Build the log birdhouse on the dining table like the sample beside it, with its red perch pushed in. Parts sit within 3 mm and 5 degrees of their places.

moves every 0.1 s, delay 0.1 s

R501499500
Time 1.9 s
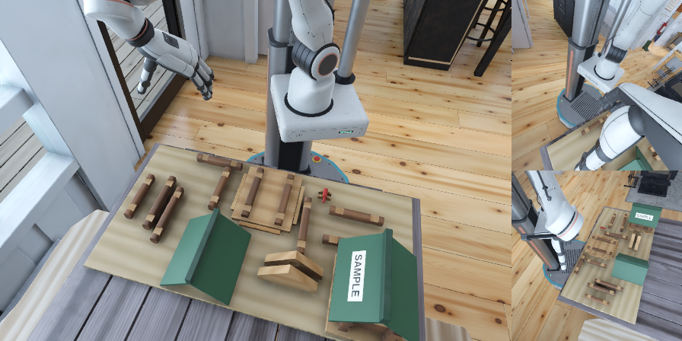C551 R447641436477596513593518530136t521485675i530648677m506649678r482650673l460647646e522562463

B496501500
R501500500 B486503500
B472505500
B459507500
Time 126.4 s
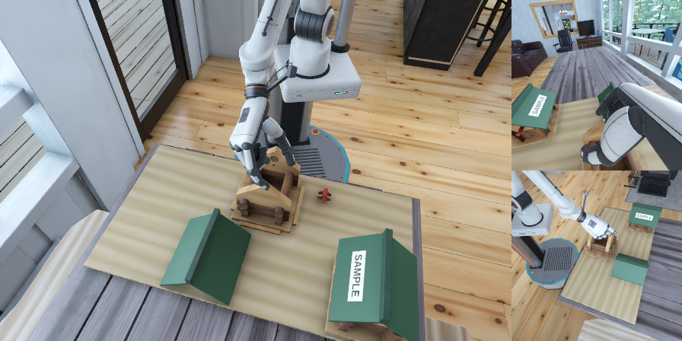C551 R516669384547577458429505430050t522515676i522611676m509562606r486557594l470556584e544559511

R520499507502512502500t500510484i502490488
R520501507503511502500t500507487i501490495
R520503507503511501500t500504490i501491499
R520505507503511501500t501508493i501489500
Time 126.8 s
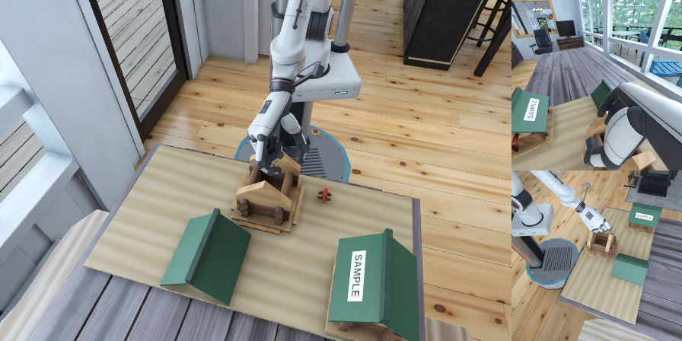C551 R523668386536580452417505445029t522529662i524597657m509562606r486557594l470556584e551557518

R520506507503510502500t502511495i501494500
R520507507504510502500t502510497i501494499
R520507507504510502500t501507499i500496500
R520508506505510502500t500506500
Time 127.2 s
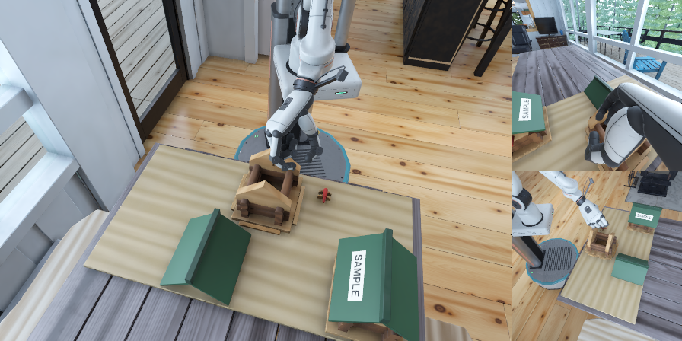C551 R531670389526583450409505460014t524539655i525587657m509561606r486557594l470556584e554556520

R520509506505511502500t500502500i500499500
R520510505505511501500t500501499i501495498m500500499r500500499l501500499
R520513506506511501500t500501500i500499500m500501500r500499500l501500500
R520514505506512502500t500505500r500500501
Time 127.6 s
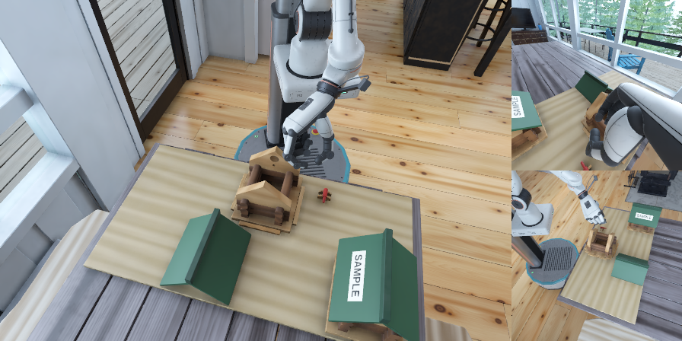C551 R540674391516587452403504476008t524544655i525584657m509561605r486557594l470556584e556557516

R520516505506512503500t500505500m500500501r500500501
R520518505507513503500t501504498i501496498m500500499r500501498l500500499
R519521505507515502500t500501500i500500499m500500501r500500499l500499500
R518525505506516503500t500501501
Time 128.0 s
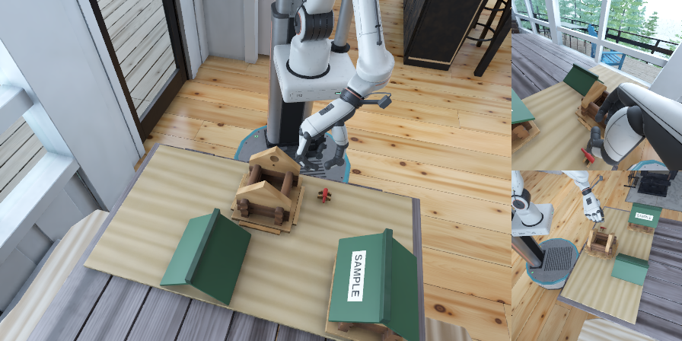C551 R548681394503591459400502496003t524549654i526583657m509562605r486557594l470556584e561560506

R518530505506516503500m500500501r500500501l500500501
R515535503504516504500
R511538503503516503500
R506535502502510502500
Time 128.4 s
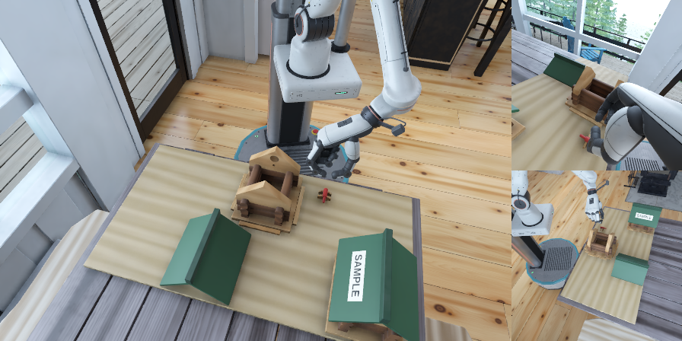C551 R555693396489594467402496520002t524549655i525584656m509562606r486557594l470555585e570568489

R501524501
R498512502500500500500
hold
R499499500500500499500
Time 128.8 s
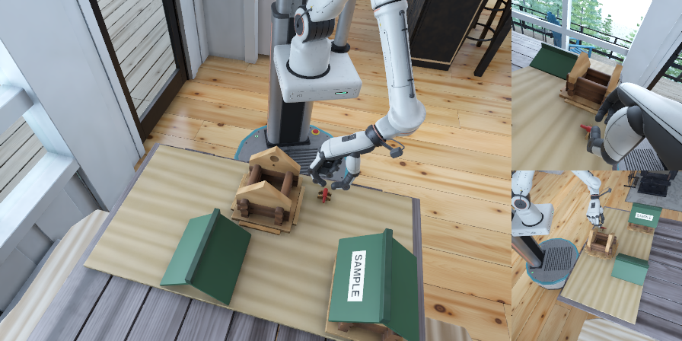C551 R556705397484594470405493529002t524549655i525584656m509562606r486557594l470556585e575575480

hold
hold
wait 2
R499498502
hold
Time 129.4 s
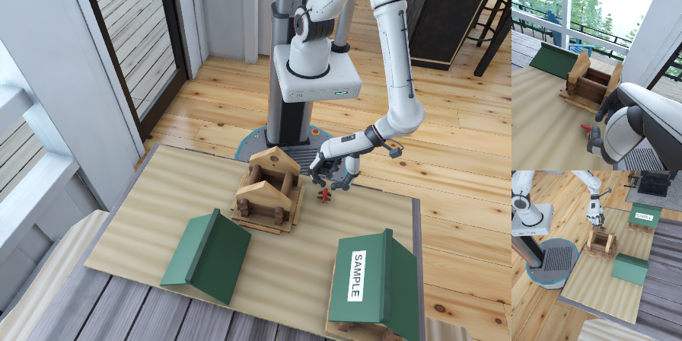C551 R556705397484594470405494529002t524549655i525584656m509562606r486557594l470556585e575575480

R499499501
hold
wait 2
R498507501
R497514501
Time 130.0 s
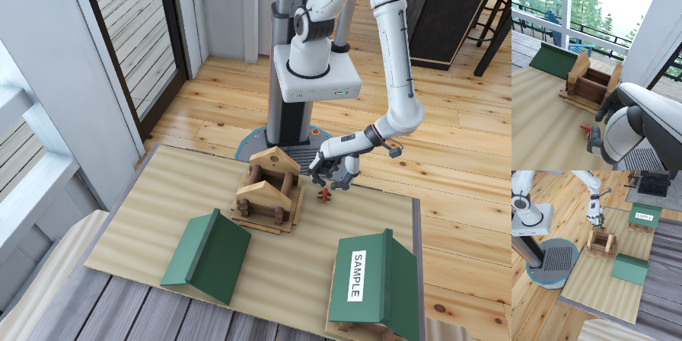C551 R556705397484594470405494529002t524549655i525584656m509562606r486557594l470556585e574575480

R497517501
R498515501
R499510501
R499506501
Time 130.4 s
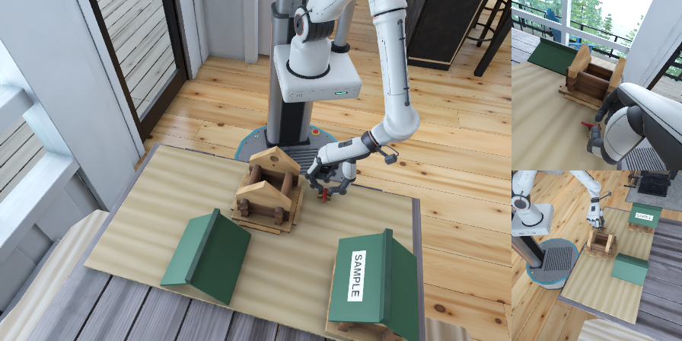C551 R555711397484594470405494529002t524549655i525584656m509562606r486557594l470556585e575578477

hold
hold
Rt500503499i500498500
Rt500505499i501496500
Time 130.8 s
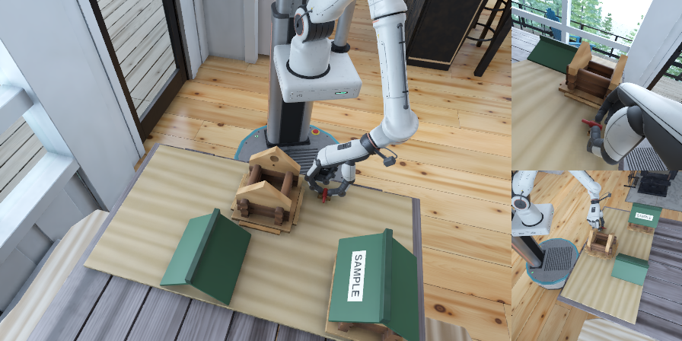C551 R555713397484594470405494529002t525549655i525584656m509562606r486557594l470556585e576579476

Rt500505500i501496501
Rt500499500i501495500
Rt500499500i499500500
Rt500502498i500498498m500500498r500500499l501500499
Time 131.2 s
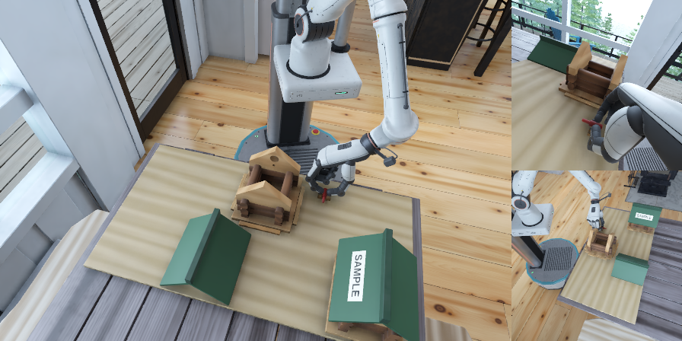C551 R555713397484594470405494529000t525552655i526580657m509562606r486557594l470556585e576579476

Rt500504498i500498498m500500496r500500496l501500496
Rm500499495
Rt500505498i500496498m500500495r500500496l501500496
Rt500503499i500498499m500500495r500500496l501501496
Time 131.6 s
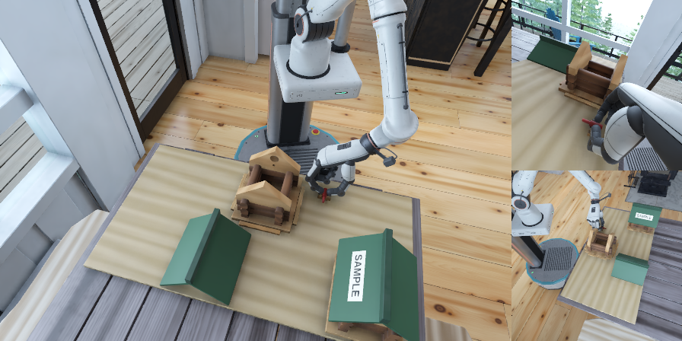C551 R555713397484594470405494529000t525552654i526580656m509562602r486557591l470556581e576579476

Rm500500496r500500496
R500498501m500500496r500501496l500501497
R500489501m500501497
R500478502499500500500
